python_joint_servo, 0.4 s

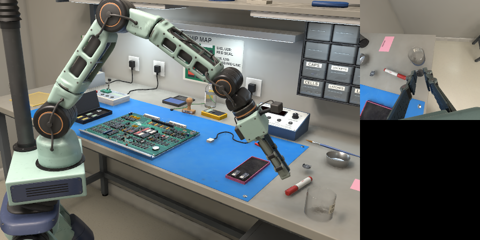R joints 16 28 -18 95 21 24 -16, 615 -333 130, 50 -29 -81, -50 -87 0, 23. Torso joints 339. Base. Camera 84 -1146 617, 26 90 -35, 96 -28 1
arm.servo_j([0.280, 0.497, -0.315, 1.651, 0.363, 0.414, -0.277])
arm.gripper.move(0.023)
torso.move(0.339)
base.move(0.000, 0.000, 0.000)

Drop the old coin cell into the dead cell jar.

arm.servo_j([0.289, 0.550, -0.312, 1.573, 0.367, 0.440, -0.268])
arm.gripper.move(0.013)
